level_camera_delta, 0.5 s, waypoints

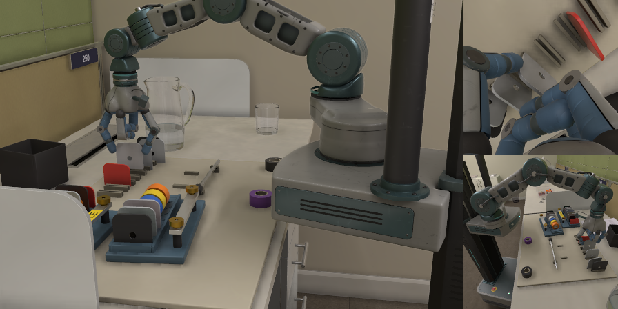R -262 392 1383, -1 100 0, -98 -1 18, 65, tips 0 -41 157, -17 0 123, 0 42 158, 22 0 94. Base. Camera 480, 0 29 96, 100 1 0

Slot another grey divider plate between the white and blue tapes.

R519442428500499499486t500508498i493500488m500486497r501500504 B500500500
